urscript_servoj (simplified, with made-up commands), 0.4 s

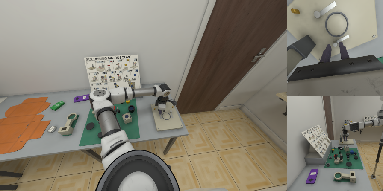R joints -30 87 101 108 96 80 25, 667 -196 54, 0 -1 -100, -97 26 0, 27. Torso joints 636. Base. Camera 250 -11 679, 69 -9 -72, -13 -99 0
servoj([-0.5164, 1.5239, 1.7663, 1.8924, 1.6747, 1.3945, 0.4445])
rq_move(193)
set_torso([0.636])
set_base([0.000, 0.000, 0.0000])

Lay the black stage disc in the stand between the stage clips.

servoj([-0.7269, 1.5946, 1.7144, 2.0259, 1.6097, 1.4245, 0.4360])
rq_move(84)
